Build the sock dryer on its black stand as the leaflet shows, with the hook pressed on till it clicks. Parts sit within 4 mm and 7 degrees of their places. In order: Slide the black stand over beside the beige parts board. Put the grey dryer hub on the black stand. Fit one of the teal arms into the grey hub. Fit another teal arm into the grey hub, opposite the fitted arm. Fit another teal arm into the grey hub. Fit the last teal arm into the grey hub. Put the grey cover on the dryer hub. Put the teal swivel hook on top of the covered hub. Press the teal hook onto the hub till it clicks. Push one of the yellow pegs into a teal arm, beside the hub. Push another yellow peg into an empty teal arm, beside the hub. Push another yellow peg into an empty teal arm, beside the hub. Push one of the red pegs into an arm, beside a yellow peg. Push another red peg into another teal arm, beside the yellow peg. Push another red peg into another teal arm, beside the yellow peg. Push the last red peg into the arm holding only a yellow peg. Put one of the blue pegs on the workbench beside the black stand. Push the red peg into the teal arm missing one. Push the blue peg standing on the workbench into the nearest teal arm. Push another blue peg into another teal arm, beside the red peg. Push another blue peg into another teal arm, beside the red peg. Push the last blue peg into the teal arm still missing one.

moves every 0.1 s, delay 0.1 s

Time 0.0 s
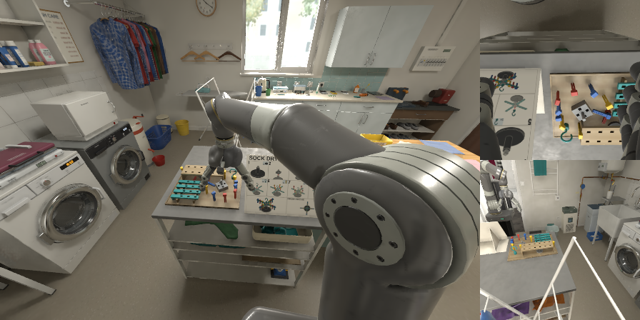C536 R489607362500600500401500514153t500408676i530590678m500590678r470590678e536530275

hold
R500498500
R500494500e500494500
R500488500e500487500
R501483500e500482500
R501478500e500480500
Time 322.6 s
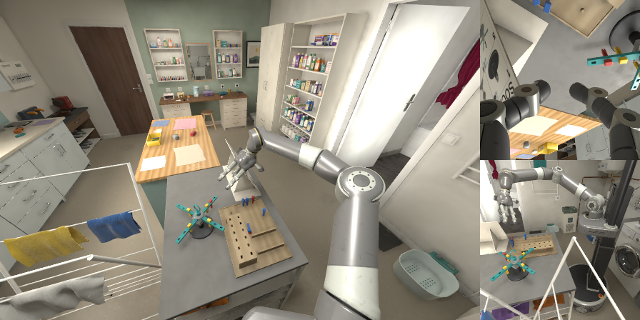C536 R506642423462591517448494415023t500476676i530625657m500522678r470624657e587584330

R535490511504475507500e517524502
R535500510502478506500e510525505
R532512509501482505500
R524526508501490503500
R516537505
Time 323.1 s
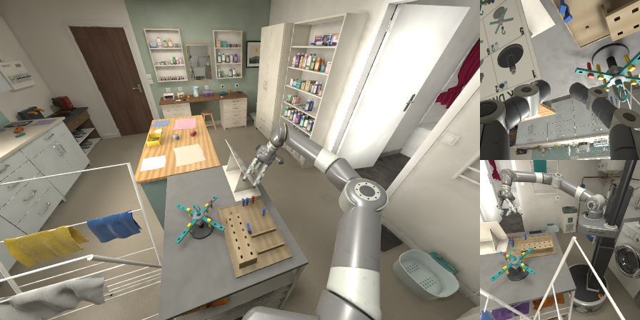C536 R522648427450586506478494403023t500476676i530625657m500522678r470624657e593596332

R509541502
R505542501e508521501
R501543500e507524502
R500543500e505525503
R500543500
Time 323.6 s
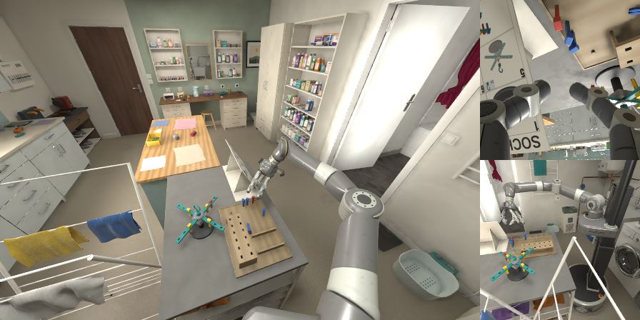C536 R524670428450586506478494403023t500476676i530625657m500522678r470624657e597609333

R500542499
R500539500
R500535500
R500526500
R500516500
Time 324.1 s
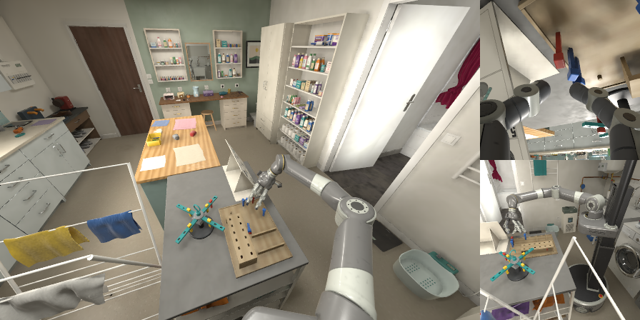C536 R524690428450586506477494403023t500476676i530625657m500522678r470624657e598618333

R500507500
hold
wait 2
R500501499
R500509499e501509500
R500516499
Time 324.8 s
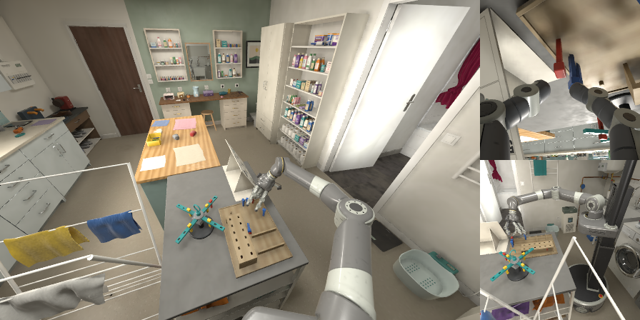C536 R524692428450586506477494403023t500476676i530625657m500522678r470624657e598621334

R500517500
R500514500
R500507500
hold
hold
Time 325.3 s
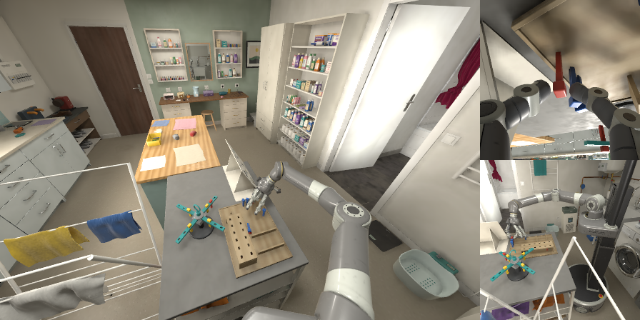C536 R524699428450586506477494403023t500476676i530625657m500522678r470624657e598624334

Rt500504500m500495500
Rm500494500
Rt500504500m500494500
Rt500504500m500494499
Rt500504500m500494499
Rt500504499i500499501m500492497r500499501
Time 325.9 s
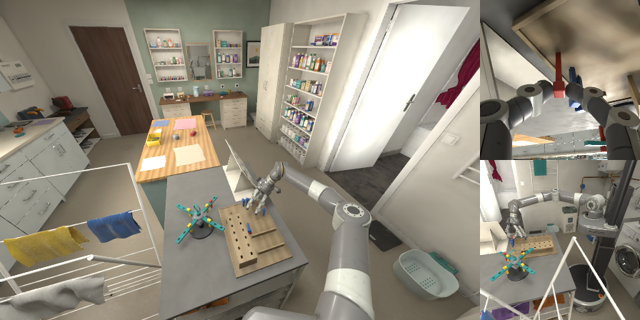C536 R524699428450586506477494403012t500480676i530625657m500516678r470624657e598624334

Rt500515493i500494505m500475488r500496504
Rt500526487i500493506m500460476r500493506
Rt500529484i500492506m500457472r500492506
R500498500t500529485i500492506m500456472r500492506
R500495499i500492506r500492506
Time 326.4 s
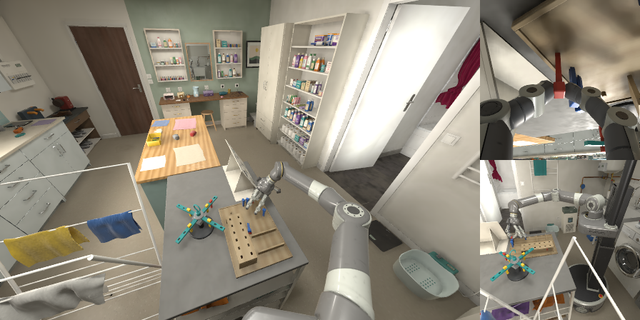C536 R524699428450586506477494403007t500483674i530617663m500513677r470617663e598624334

R499487498500501500500i500492505r500492505
R497480495500502500500i500492505r500492505
R491480482500503500500i500492505r500492505
R485484469500504501500i500492505r500492505e522490483
R480485458501505501500i500492504r500492505e527490477
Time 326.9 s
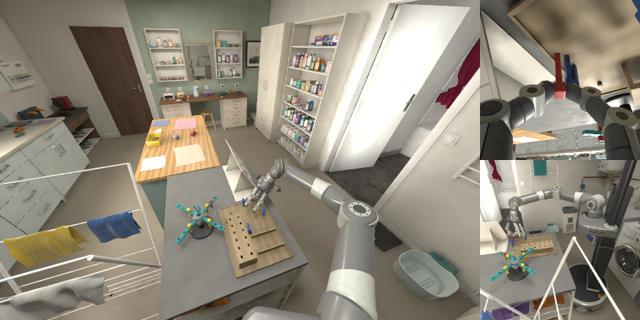C536 R520690420450586509473494404007t500483674i530603672m500513677r470604672e604618329

R476485450501506501500i500493503r500492504e525486477
R474483447500507501500i500494502e521482478
R473483448500507501500e515481482
R469484451500506500500e508481488
R464482455500506501500
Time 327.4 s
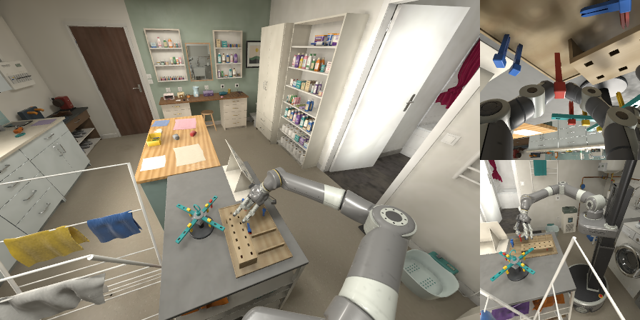C536 R507682395451586517461496408007t500483674i530595676m500513677r470596676e614608318

R459481462500506501500
R454479468500506501500e483477510
R451479475500506501500e474479517
R451480481500506500500e469479520
R459483485500505500500e471483517
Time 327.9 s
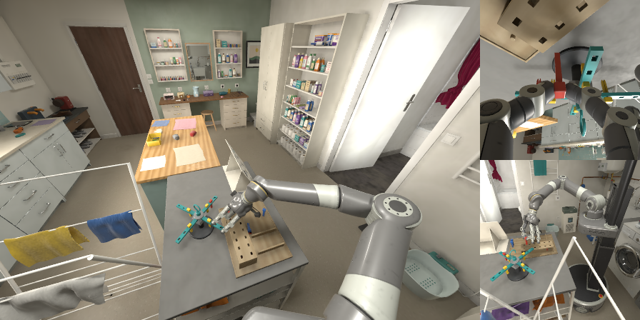C536 R482671377453585524450497414007t500483674i530595676m500513677r470596676e603595324

R469489489500504501500e477488512
R481499493i500500501r500499501e485497509
R491508496e493503506
R497512499500500500500e497506505
R499511500e500505503
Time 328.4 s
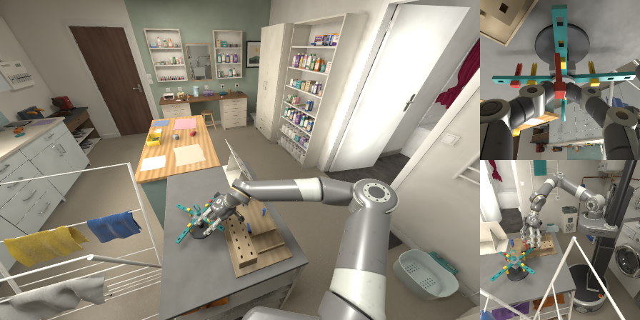C536 R470670372454585526445497416007t500483674i530595676m500513677r470595676e595592329

R500506500e500503501
Re501502500
hold
hold
R501502500498497502500
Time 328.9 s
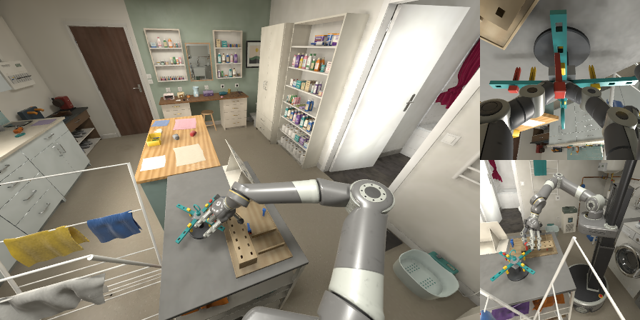C536 R470672372454585527445497416007t500483674i530595677m500513677r470595677e595593330

R501504500496495504500
R502505500496497503500
R500504500
R499506500
R499507499
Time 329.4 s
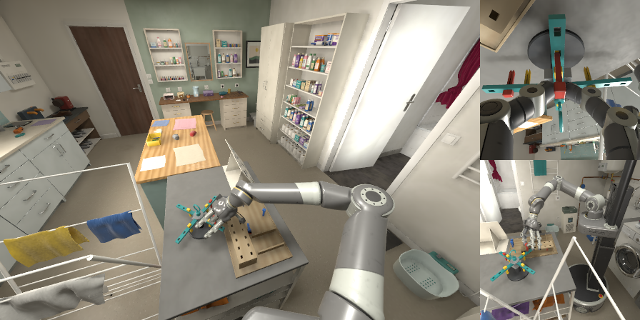C536 R470675372450584520449491414007t500483674i530595677m500513677r470595677e598599330

R500505500
hold
hold
hold
R500509500
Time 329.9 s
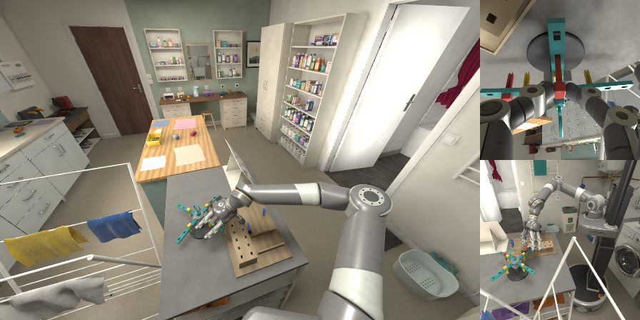C536 R470676372450584521449491414007t500483674i530595677m500513677r470595677e597599330

R500520500
R500526500e499514505
R500525500e499515505
R500516500e499509503
Rt500521490m500465480e499503501
